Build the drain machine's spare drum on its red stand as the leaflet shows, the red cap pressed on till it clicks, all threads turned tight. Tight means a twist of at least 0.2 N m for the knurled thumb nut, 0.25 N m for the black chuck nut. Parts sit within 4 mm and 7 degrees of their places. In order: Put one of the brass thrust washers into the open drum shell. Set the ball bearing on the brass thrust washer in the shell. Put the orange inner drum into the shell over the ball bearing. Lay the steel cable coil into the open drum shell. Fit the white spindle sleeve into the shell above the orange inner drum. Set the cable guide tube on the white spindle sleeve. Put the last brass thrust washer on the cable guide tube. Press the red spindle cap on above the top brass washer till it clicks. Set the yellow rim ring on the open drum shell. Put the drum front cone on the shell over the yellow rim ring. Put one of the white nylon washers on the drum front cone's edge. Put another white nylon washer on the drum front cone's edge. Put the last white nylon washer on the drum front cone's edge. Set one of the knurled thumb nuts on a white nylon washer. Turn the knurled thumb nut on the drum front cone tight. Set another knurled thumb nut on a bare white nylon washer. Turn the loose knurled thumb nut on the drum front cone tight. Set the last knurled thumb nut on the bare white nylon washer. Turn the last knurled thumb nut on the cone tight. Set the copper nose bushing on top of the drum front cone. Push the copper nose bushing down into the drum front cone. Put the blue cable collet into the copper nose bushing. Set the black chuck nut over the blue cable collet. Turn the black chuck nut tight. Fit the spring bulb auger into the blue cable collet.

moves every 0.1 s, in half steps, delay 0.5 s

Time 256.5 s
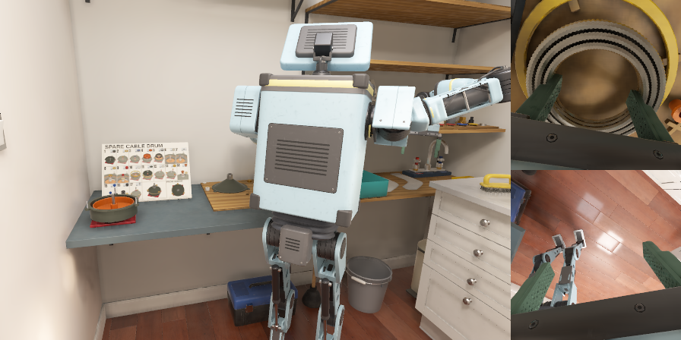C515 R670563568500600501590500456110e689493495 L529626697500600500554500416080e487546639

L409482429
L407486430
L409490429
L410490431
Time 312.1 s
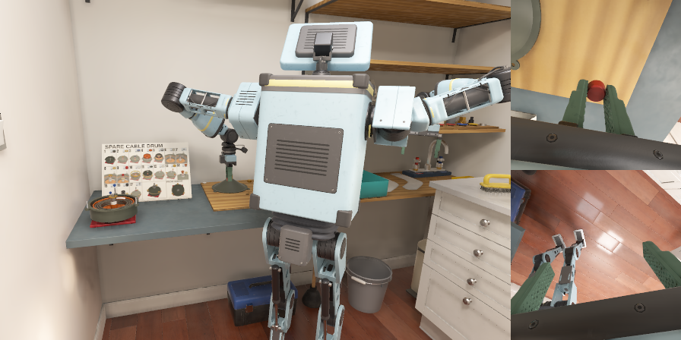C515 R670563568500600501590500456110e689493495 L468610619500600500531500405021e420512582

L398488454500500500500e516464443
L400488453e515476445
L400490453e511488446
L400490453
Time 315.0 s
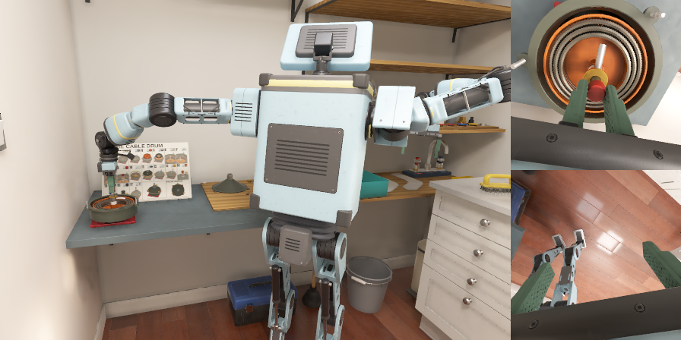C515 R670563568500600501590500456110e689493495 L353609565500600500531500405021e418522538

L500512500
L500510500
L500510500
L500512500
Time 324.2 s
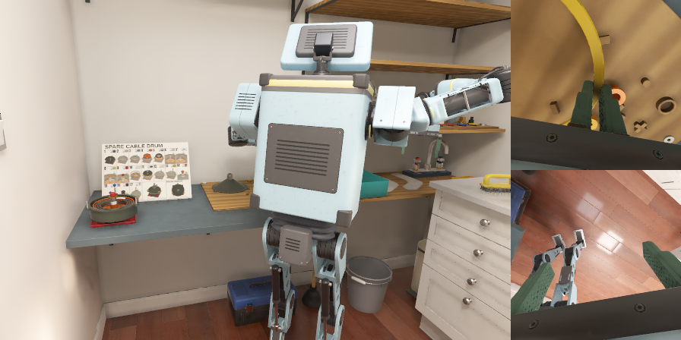C515 R670563568500600501590500456110e689493495 L542623677500600500565500424010e478557634

L408480440498472501500
L408482440498472501500
L408482438500472500500
L408480440500472500500
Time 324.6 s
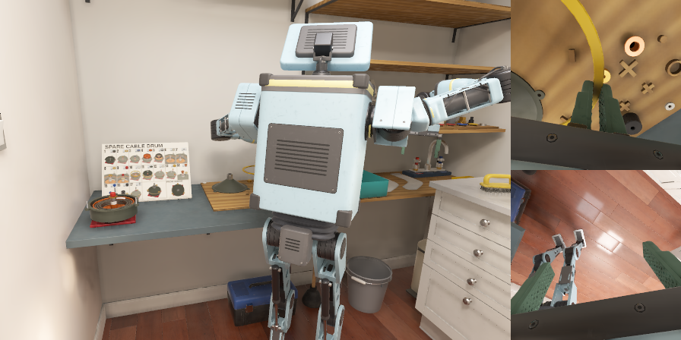C515 R670563568500600501590500456110e689493495 L524612666500600501576500435010e458550627

L407482441498470501500
L407484443498470501500
L407486443500470500500
L406486445500468500500e466416408
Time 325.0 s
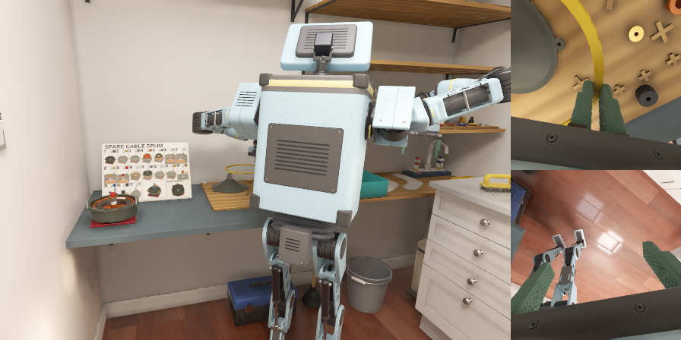C515 R670563568500600501590500456110e689493495 L505607653500600500588500453010e439541615

L404486446500468500500
L404488446498468501500
L404490446498470501500
L405492448500470500500
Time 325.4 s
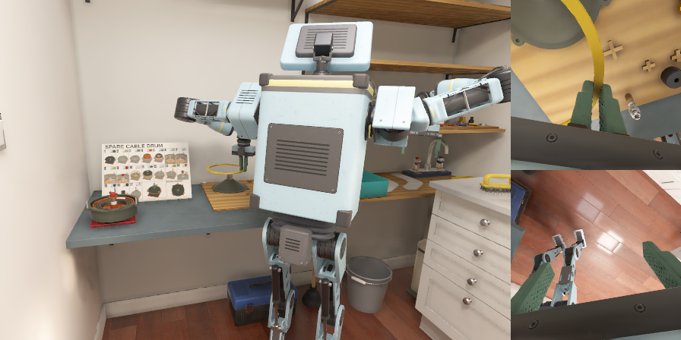C515 R670563568500600501590500456110e689493495 L485603640500600500596500473010e425524598

L403492448500468500500e507450420
L403494450501470502500e509464426
L401496451499470502500e509470434
L401496451498470501500
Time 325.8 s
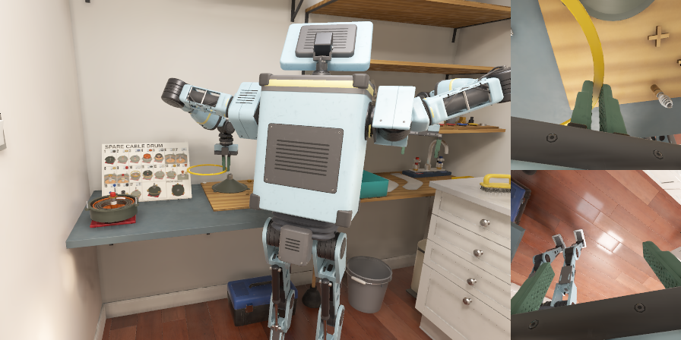C515 R670563568500600501590500456110e689493495 L464600628500600500600500496010e420506579

L402496453500470500500
L400500453501472502500
L400500453501472502500
L398500454498472501500e502510460
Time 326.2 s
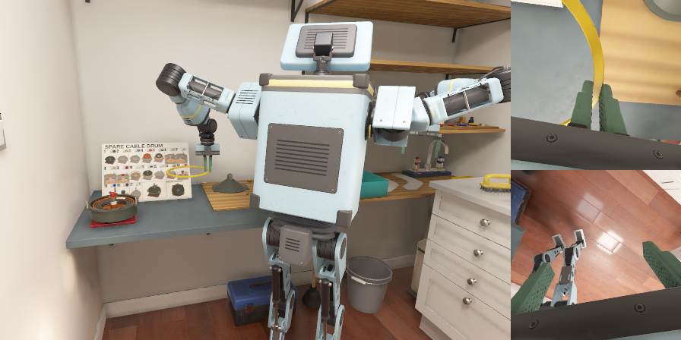C515 R670563568500600501590500456110e689493495 L443599617500600500598500519010e421495561

L401502455498474501500
L401504455499474502500
L398506454501474502500
L400508453501476502500
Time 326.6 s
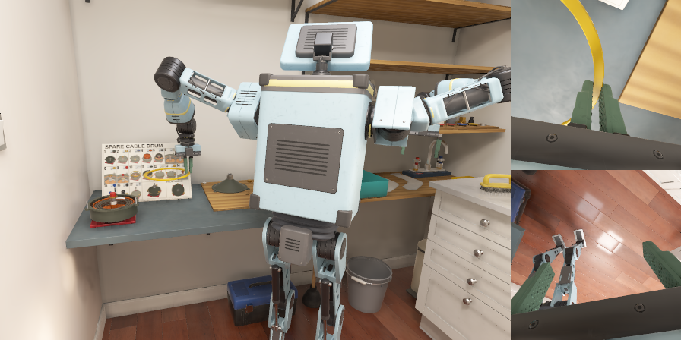C515 R670563568500600501590500456110e689493495 L422598607500600500592500540010e423491550

L401514455499478502500
L406522458498480501500
L420534464500484500500
L439542473501488502500
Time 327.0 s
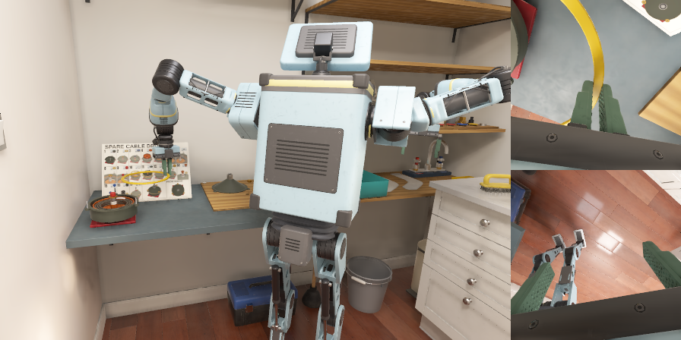C515 R670563568500600501590500456110e689493495 L400599597500600500581500558010e423494543

L464540486
L486532494
L498516499
hold
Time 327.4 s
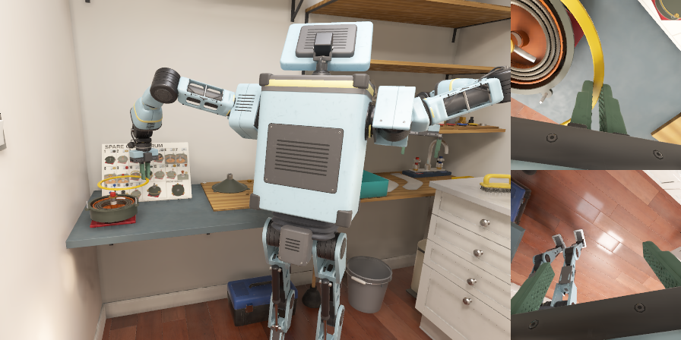C515 R670563568500600501590500456110e689493495 L379602587500600500570500571010e421502540

hold
L500500500
L500506500
L500510500
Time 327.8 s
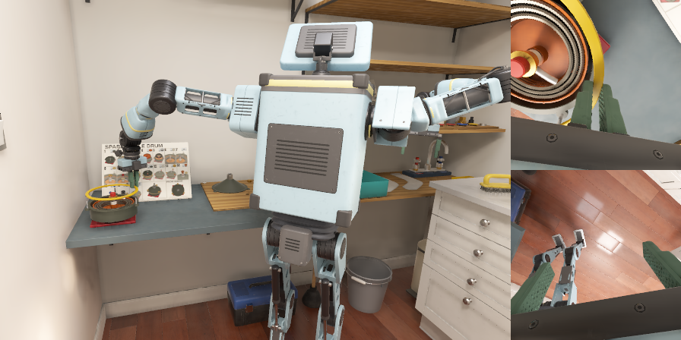C515 R670563568500600501590500456110e689493495 L370610583500600500566500575010e419511542

L500510500
L500510500
L500510500
L500512500
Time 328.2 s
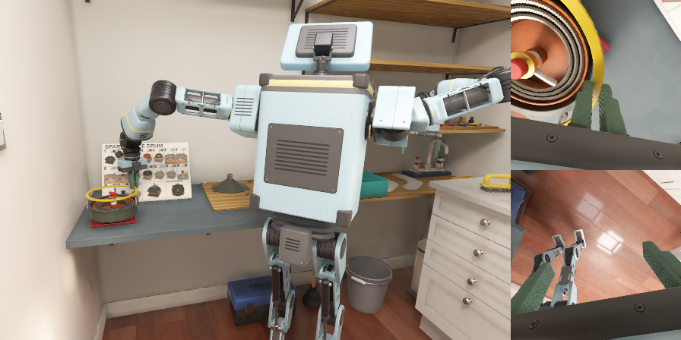C515 R670563568500600501590500456110e689493495 L370611583500600500566500575010e418512542

L500512500
L500510500
L500510500
L500510500
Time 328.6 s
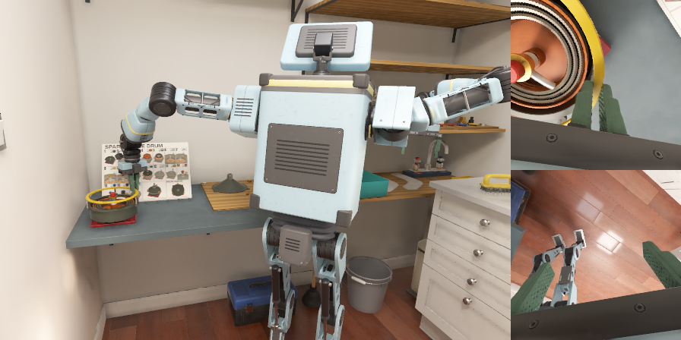C515 R670563568500600501590500456110e689493495 L370613583500600500566500575010e418513542

L500510500
L500512500
L500512500
L500510500
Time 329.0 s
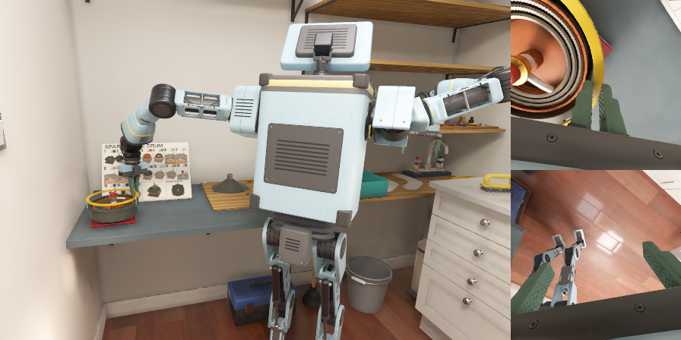C515 R670563568500600501590500456110e689493495 L370616583500600500566500575010e418515543

L500510500
L500510500
L500506500
hold
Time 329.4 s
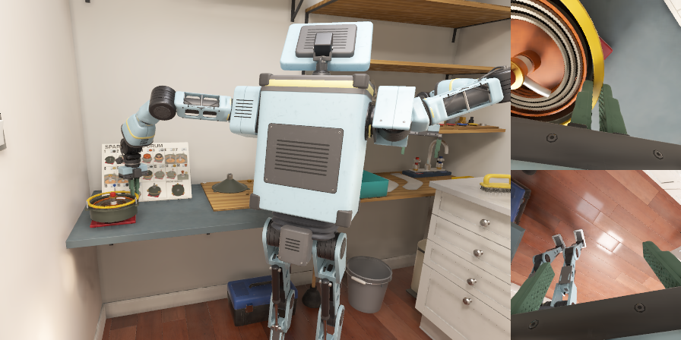C515 R670563568500600501590500456110e689493495 L370618583500600500566500575010e417516544

hold
L500502500500500500510
hold
hold
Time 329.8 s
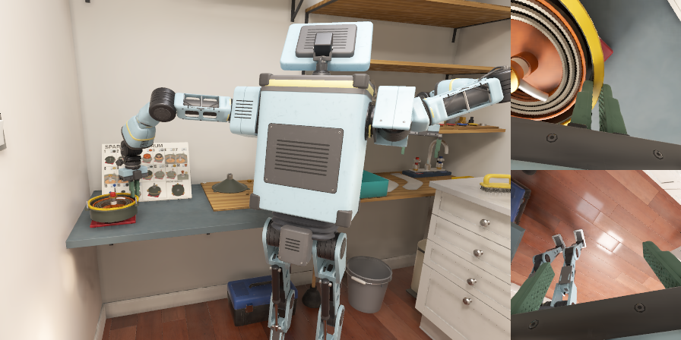C515 R670563568500600501590500456110e689493495 L370620583500600500566500575010e417518544

hold
L500492500
L500476500
L503454503500500500526
L511434509
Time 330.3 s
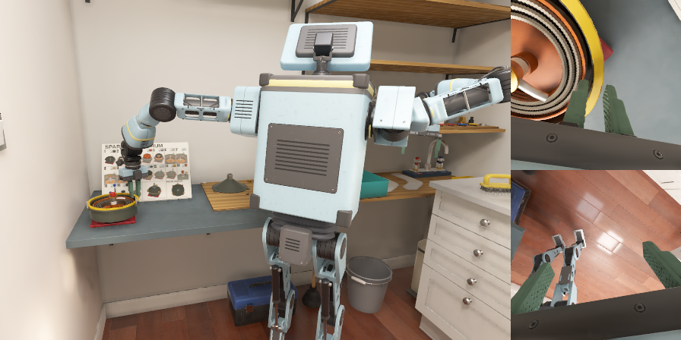C515 R670563568500600501590500456110e689493495 L370620583500600500566500575020e417518544

L526430523
L549440544
L567456561
L574470570
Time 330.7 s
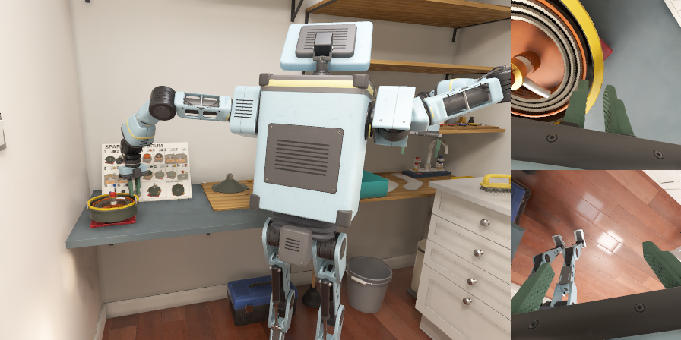C515 R670563568500600501590500456110e689493495 L370617583500600500566500575027e417516544

L577482573
L577492573
L577496573
L579498572
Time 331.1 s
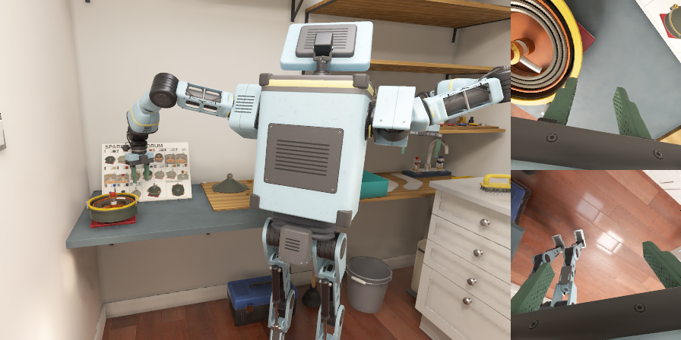C515 R670563568500600501590500456110e689493495 L378603590499600500567500575046e420505542

L579500572
L577500573
L579500572
L579500572
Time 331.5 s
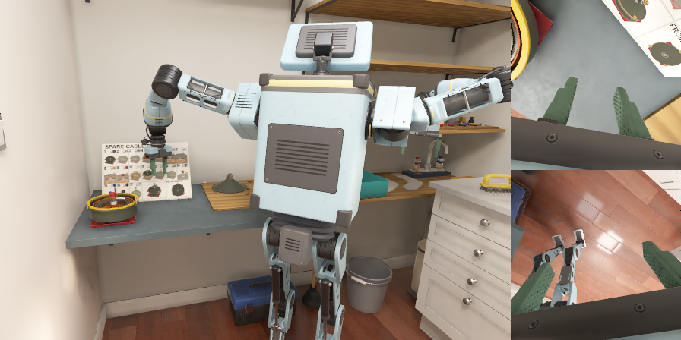C515 R670563568500600501590500456110e689493495 L394600605499600500567500575046e421497549

L579500572
L577500573
L577500573e497538553
L577500573
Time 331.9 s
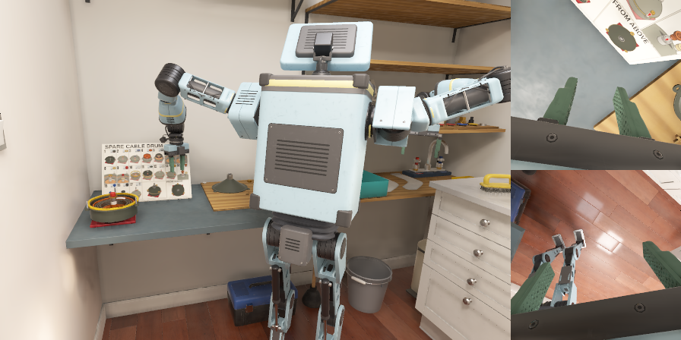C515 R670563568500600501590500456110e689493495 L411599621499600500567500575046e421496560

L577500575
L577500573
L579502574
L579506574
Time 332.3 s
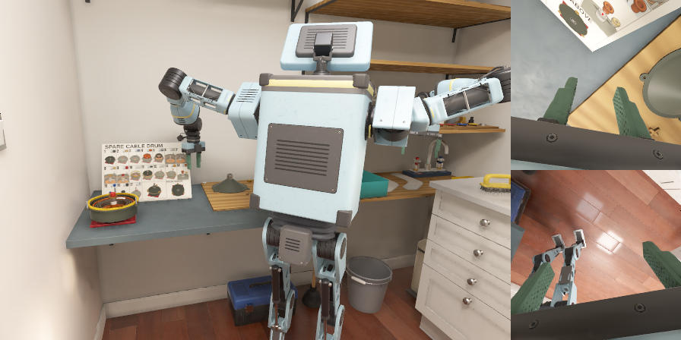C515 R670563568500600501590500456110e689493495 L428599637499600500567500575046e421499572

L576512571
L576518571
L570528564
L555538550
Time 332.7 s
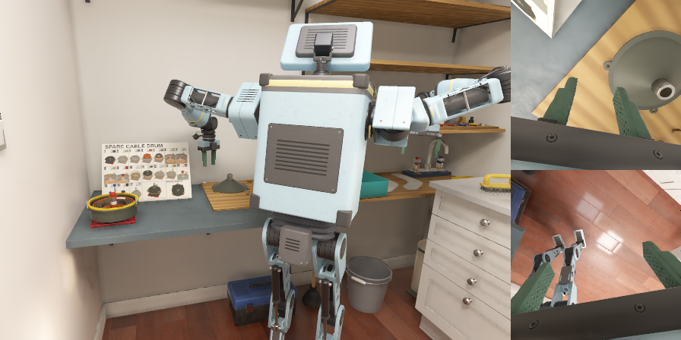C515 R670563568500600501590500456110e689493495 L445599652500600500566500575046e421509585

L535538533
L515534516
L504524505
L500512500
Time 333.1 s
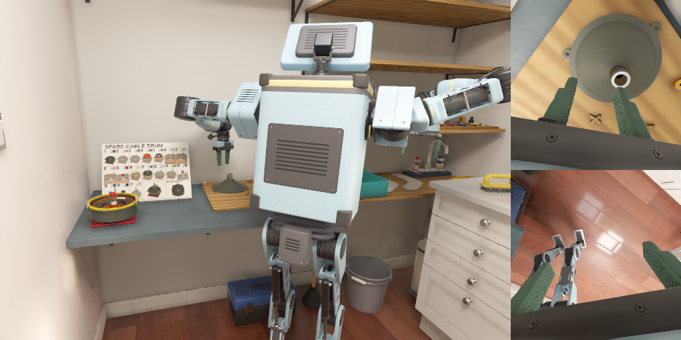C515 R670563568500600501590500456110e689493495 L461602668500600500566500575046e426525600

hold
hold
hold
L499512496
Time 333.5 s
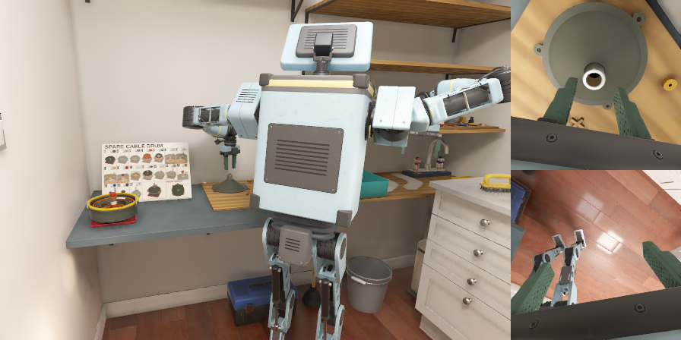C515 R670563568500600501590500456110e689493495 L468610674500600500566500575046e432535608

L498526494
L499538496
L499542498
L500534500
L500522500
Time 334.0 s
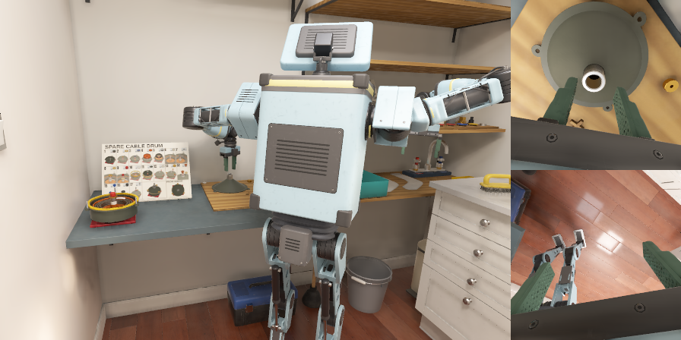C515 R670563568500600501590500456110e689493495 L468611674500600500566500575046e432536608

L500510500
hold
L500500500
L500500500500500500472
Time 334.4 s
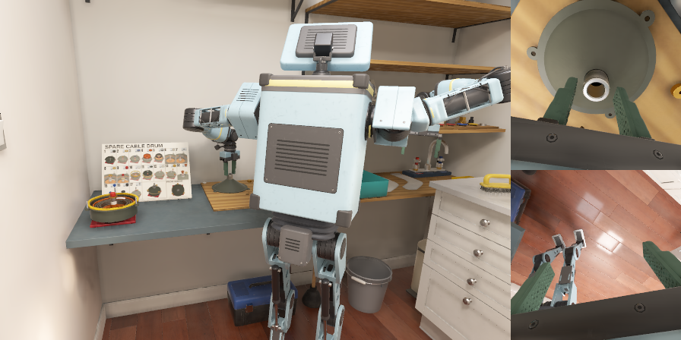C515 R670563568500600501590500456110e689493495 L468618673500600500566500575046e433538609

hold
hold
hold
hold
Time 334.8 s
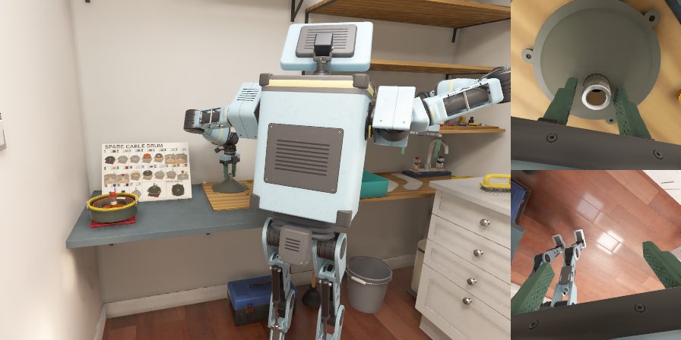C515 R670563568500600501590500456110e689493495 L468621673500600500566500575046e434539609

hold
L499482498
L498462494
L490440480
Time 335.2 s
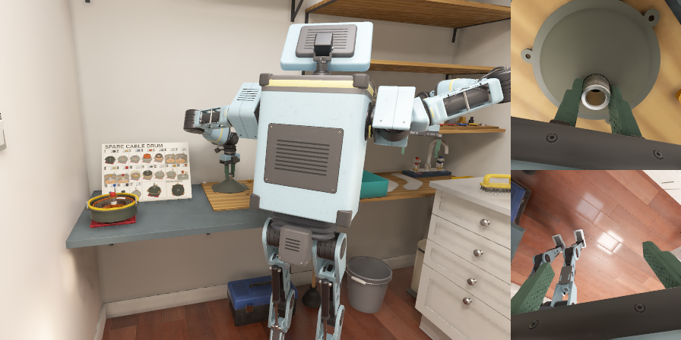C515 R670563568500600501590500456110e689493495 L468621673500600500566500575032e433539609

L480428462
L472424442
L465428427
L460436418e467414426
L459444412
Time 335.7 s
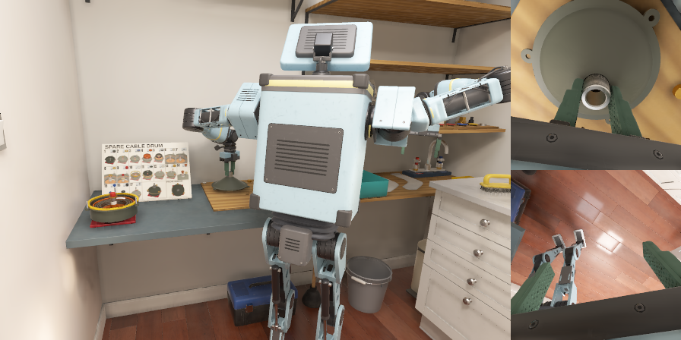C515 R670563568500600501590500456110e689493495 L467616672500600500566500575032e432538608

L455448409498498499500
L453452408
L450456411
L444460413
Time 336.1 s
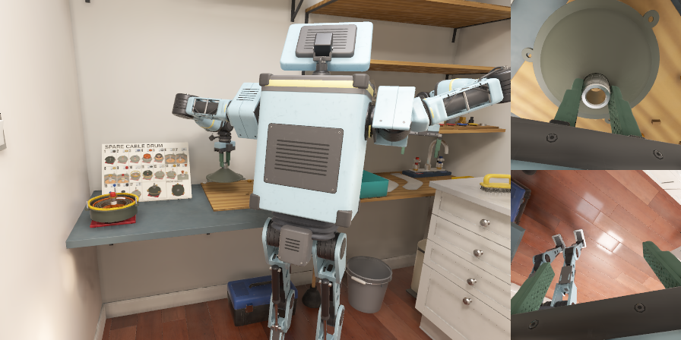C515 R670563568500600501590500456110e689493495 L461601659500600501566500575032e425522598

L439466416500498500500e508448401
L433472418e511460400
L427478420
L422482422
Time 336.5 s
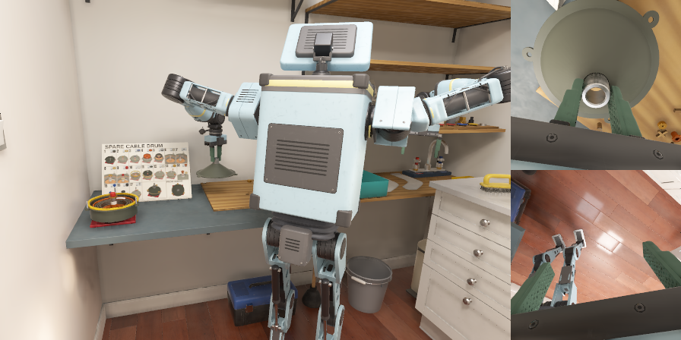C515 R670563568500600501590500456110e689493495 L451590640500600500566500575032e421504580

L419484427
L416488430
L413492435
L414496438500498500500e510512445
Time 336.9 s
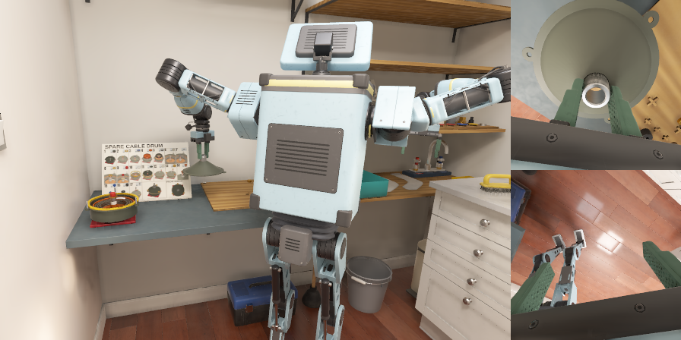C515 R670563568500600501590500456110e689493495 L437583621500600500565500576032e422492558

L425500448e509502468
L439500458e519458515
L445498464e522440539
L435498459e513466528
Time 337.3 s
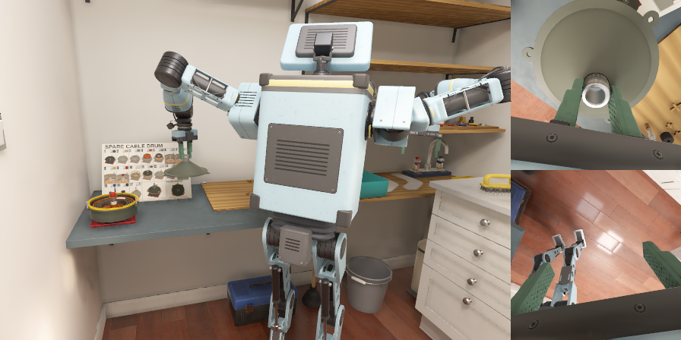C515 R670563568500600501590500456110e689493495 L420581605500600500565500576032e427487541

L418502450e496504499
L405506443
L403508444
L406510445499498502500
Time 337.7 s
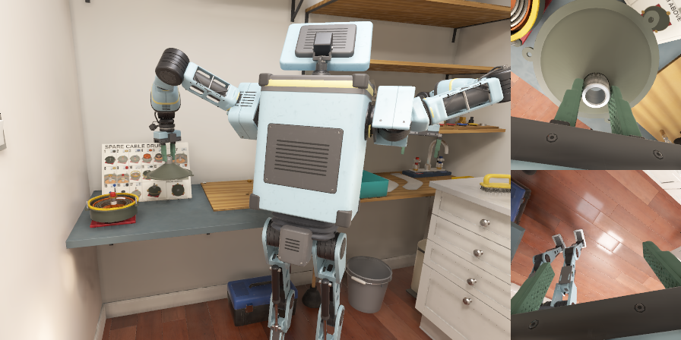C515 R669563568500600501590500456110e689493495 L404581595501600500565499576032e430485535

L408510446
L406516445
L408524446
L419534454
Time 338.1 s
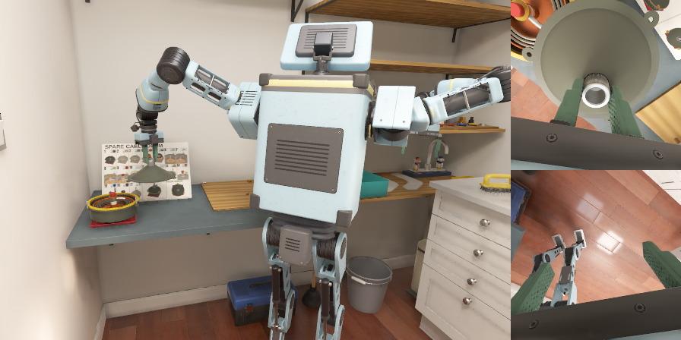C515 R670563568500600501590500456110e689493495 L386582584501600500565499576032e430484536

L434542464
L458540477
L481534491
L496522499
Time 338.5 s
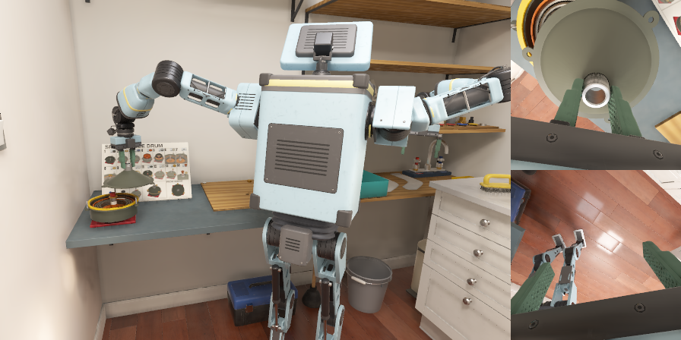C515 R670563568500600501590500456110e689493495 L366585572500600500564500577032e425495534

hold
hold
hold
L500498500
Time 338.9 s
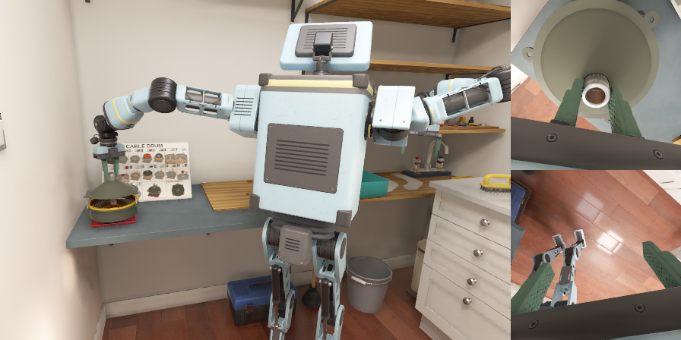C515 R669563568500600501590500456110e689493495 L354594565500600500564500577032e420509537

hold
L500500500500498500500
L501502502500496500500
L501504502
L500508500
L501508498
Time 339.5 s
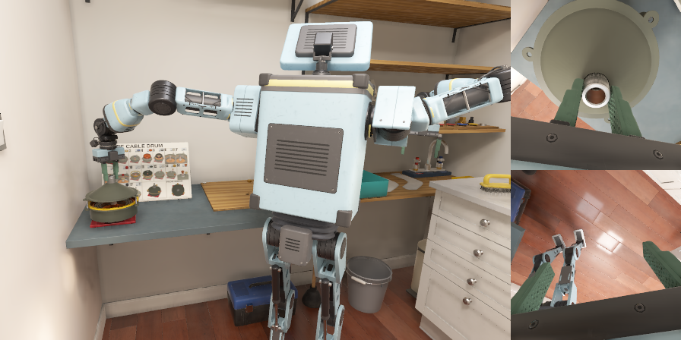C515 R670563568500600501590500456110e689493495 L353596565500600500564500577032e419512537

L502508499
L500510500
L500510500
L500508500
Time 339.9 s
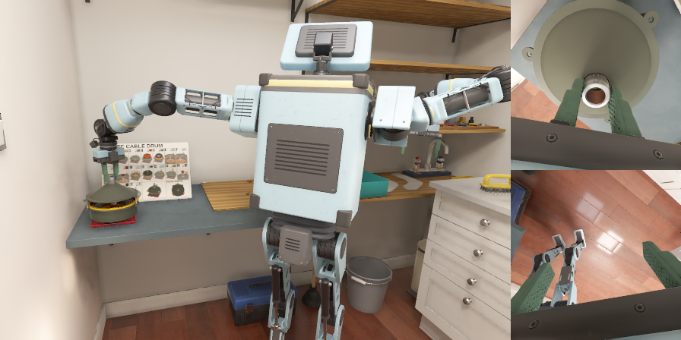C515 R670563568500600501590500456110e689493495 L353597565500600500563500578032e419512538

L500508500
L500508500
L500510500
L500510500
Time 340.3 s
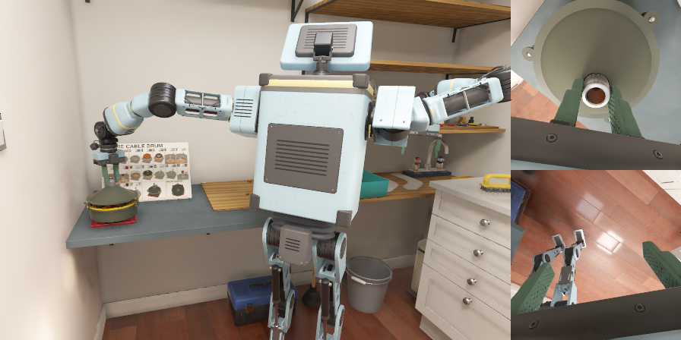C515 R670563568500600501590500456110e689493495 L354599565500600500563500578032e419513538

L500508500
hold
hold
L500502500500500500510
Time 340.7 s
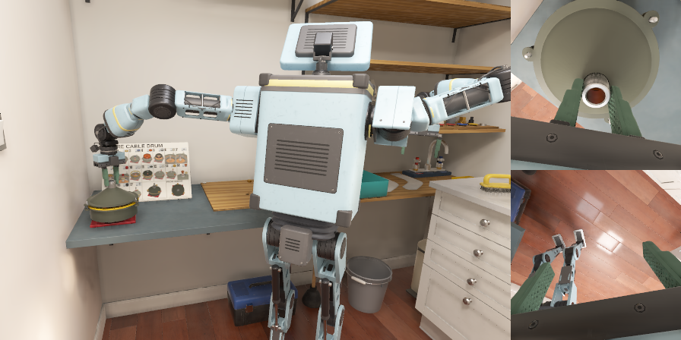C515 R670563568500600501590500456110e689493495 L354601565500600500563500578032e419515538

hold
hold
hold
L500496500
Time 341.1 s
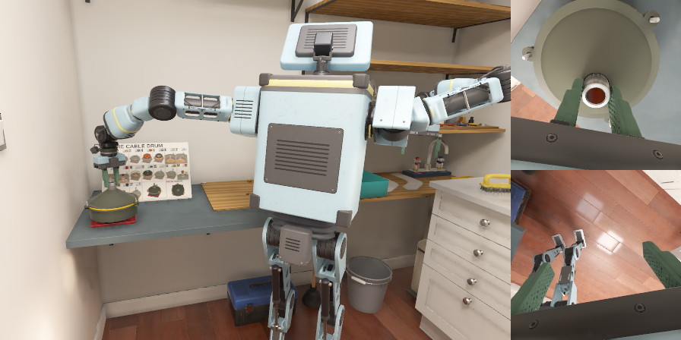C515 R670563568500600501590500456110e689493495 L354603565500600500563500578032e419516538

L500480500
L505462503e504468501
L522448516500502500500
L542446533500504500500
L564464552499506498500
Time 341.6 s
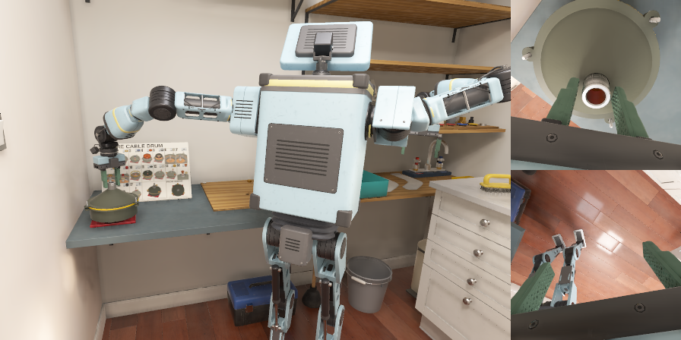C515 R670563568500600501590500456110e689493495 L353603565500600500562500578042e419516538

L578484564499508498500
L584502570500510500500
L586512570502512499500
L586518570502512499500
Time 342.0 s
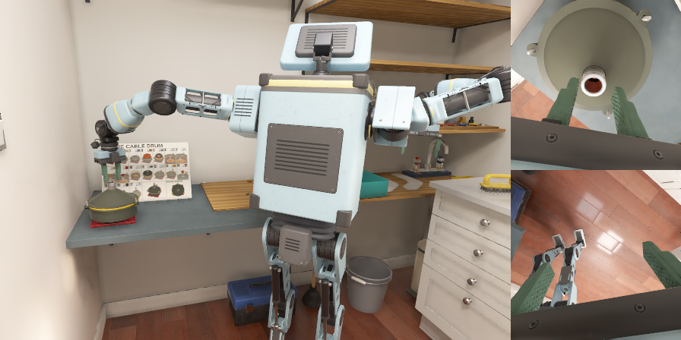C515 R670563568500600500590500456110e689493495 L355596567500600500563500578042e420510538

L584522569500512500500
L584524569499514498500
L584524570501514498500
L582522569502514499500
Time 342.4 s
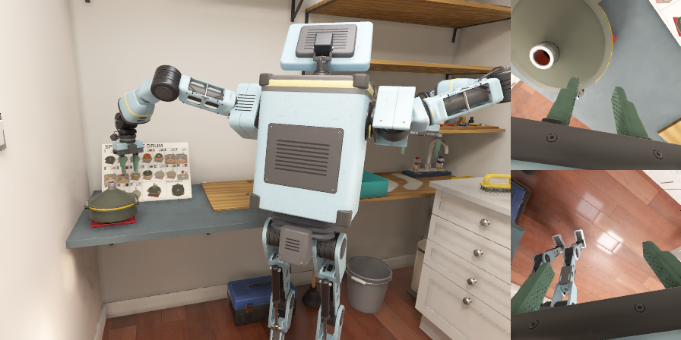C515 R670563568500600501590500456110e689493495 L371591579499600499567501574042e423498538

L584522569500514500500
L582524571499514498500
L579526574499514498500
L575524575500514500500
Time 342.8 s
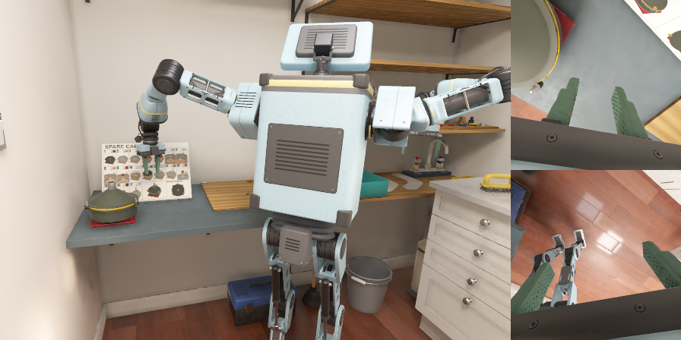C515 R670563568500600501590500456110e689493495 L389596594499600500574501567042e423493544

L576524577500514500500
L571524581502514499500
L567524584502514499500
L560524588500514500500
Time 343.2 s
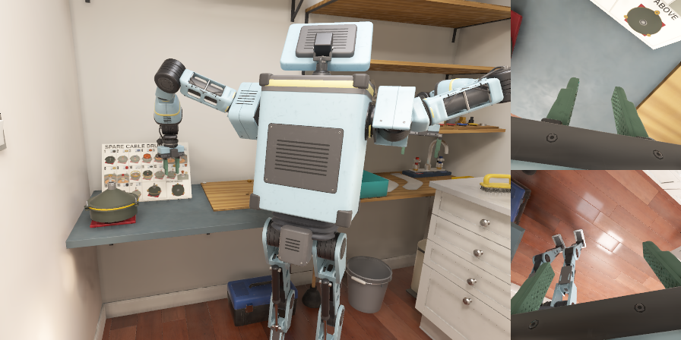C515 R670563568500600501590500456110e689493495 L407601610500600500581500559042e422493556

L553526592500514500500
L545526599500512500500
L532524605500512500500
L514522607500512500500
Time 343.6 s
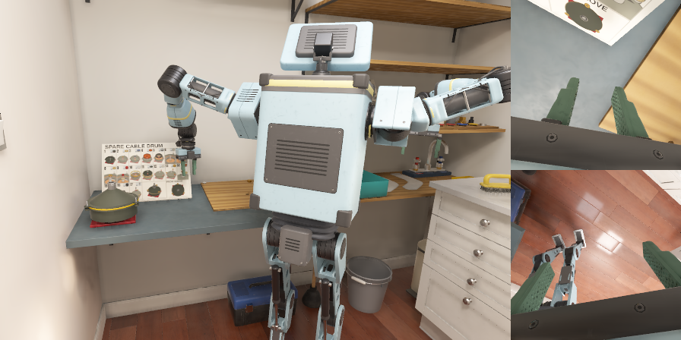C515 R670563568500600501590500456110e689493495 L424606626500600500587500550042e421498571

L501522606502512501500
L493530607502512501500
L491540599501510502500
L493550580501508502500
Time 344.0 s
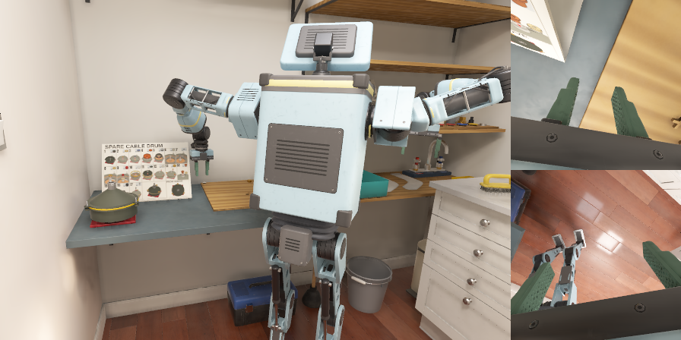C515 R670563568500600501590500456110e689493495 L436611646500600500591500541042e421511586

L494554556502506501500
L494546529
L495532512
L497516503
